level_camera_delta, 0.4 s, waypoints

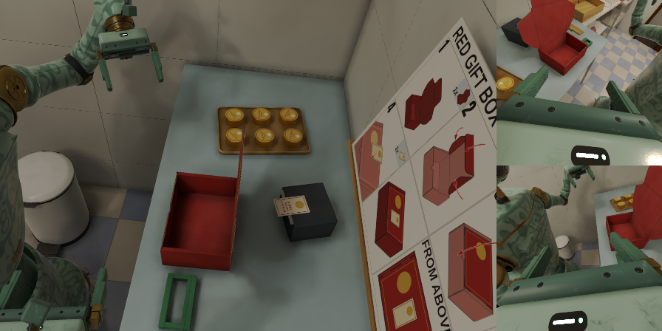R -223 619 264, -8 36 93, 100 2 8, 110. L -206 670 786, 34 47 -81, -92 -2 -40, 110. Base. Camera 919, 7 77 63, 100 -9 0

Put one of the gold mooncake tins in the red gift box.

R501501499 L501500499 B502513494
